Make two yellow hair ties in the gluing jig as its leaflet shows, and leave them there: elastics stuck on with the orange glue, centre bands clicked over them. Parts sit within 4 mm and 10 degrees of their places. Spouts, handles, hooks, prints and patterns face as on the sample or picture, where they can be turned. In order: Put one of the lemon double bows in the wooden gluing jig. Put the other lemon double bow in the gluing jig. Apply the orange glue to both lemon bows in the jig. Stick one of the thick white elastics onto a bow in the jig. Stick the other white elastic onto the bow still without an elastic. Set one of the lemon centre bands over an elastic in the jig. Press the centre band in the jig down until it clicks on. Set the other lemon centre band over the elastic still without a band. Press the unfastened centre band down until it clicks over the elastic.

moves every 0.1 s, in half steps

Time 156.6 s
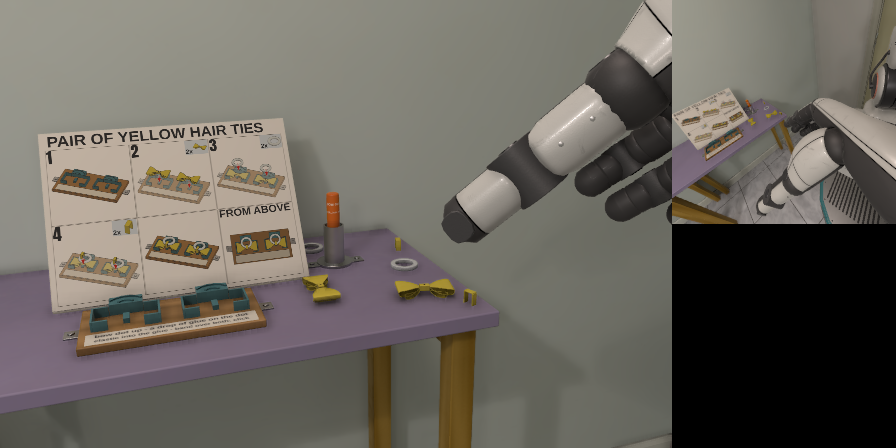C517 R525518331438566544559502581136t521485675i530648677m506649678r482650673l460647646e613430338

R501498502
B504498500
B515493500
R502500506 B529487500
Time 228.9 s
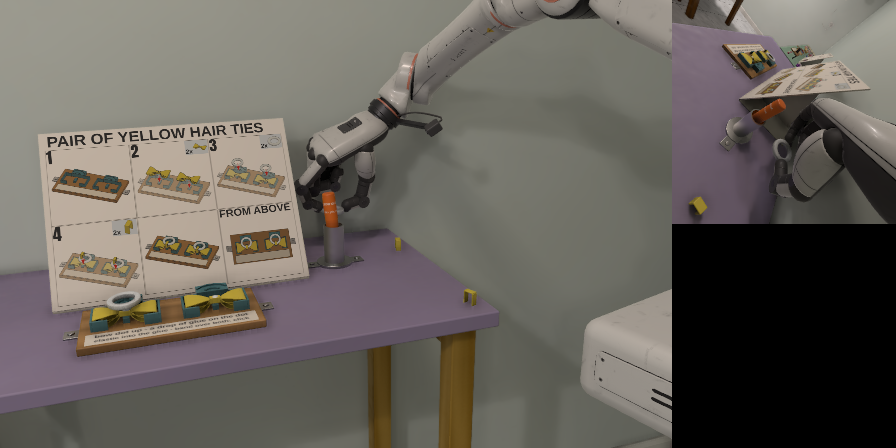C517 R496578536480596517408487462021t524538654i524597656m509563594r486559584l470557576e576484455

R538406472504506516500
R534404461508500510500
R526406451510496505500
R507418435510494503500i501497499
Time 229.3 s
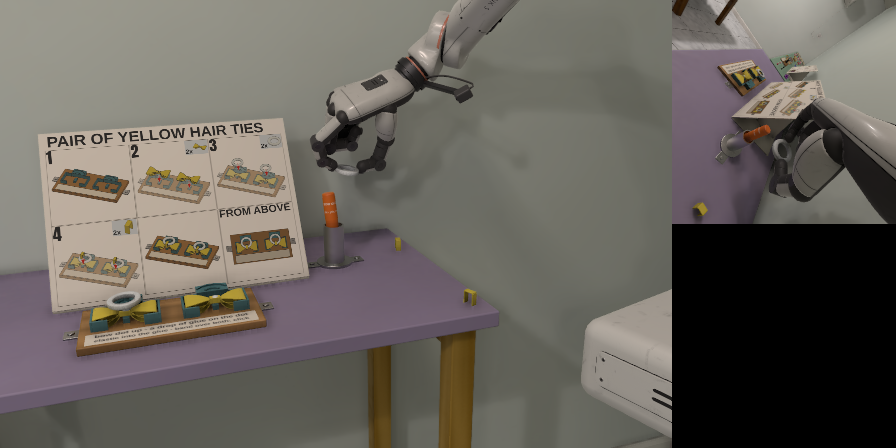C517 R502557528472593524410483461021t524538654i524597656m509563594r486559584l470557576e584462444

R486432420507494502500
R461458412
R444478408500498500500i500497499
R435492407
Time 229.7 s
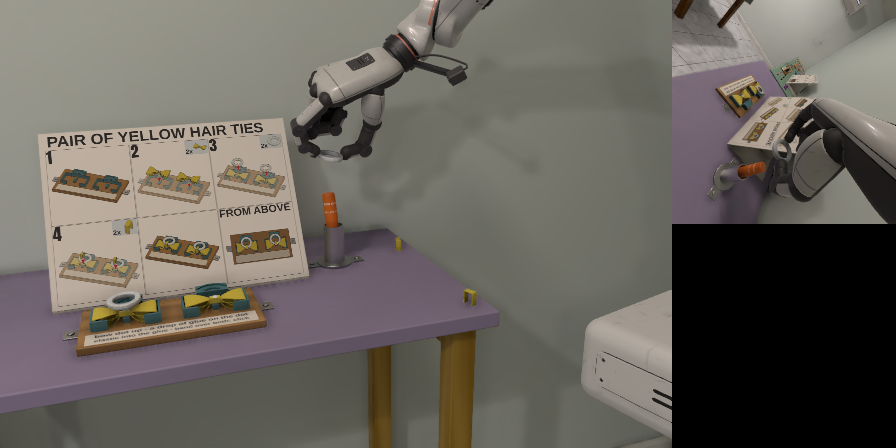C517 R493550509471592526410483459020t524538654i524597656m509563594r486559584l470557576e584450430

R436494409
R435500412
R435510416497498499500
R431524422496498495500
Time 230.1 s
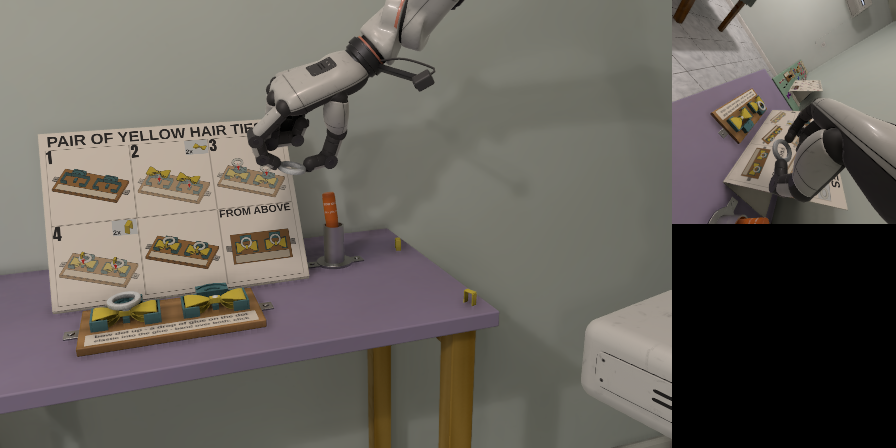C517 R478551490472593525410484458020t524538654i524597656m509563594r486559584l470557576e580446420

R432540430495498493500
R431556439496496491500t501504499i501496499m500500499r500501498l500501499
R434566448496496489500m500501497r500501497l500501498
R435572455496496489500m500501496r500501497l500501497
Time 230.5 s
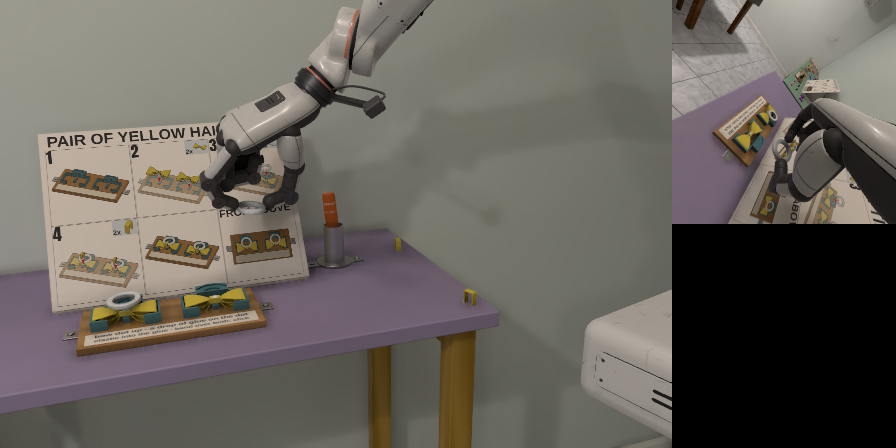C517 R463564478480596521410491457020t524538654i524596656m509563592r486560582l469558575e569451420

R437576460496496489500i500496499r500501497
R440578463496496489500m500500498l500501498
R447578469496496489500
R467572481
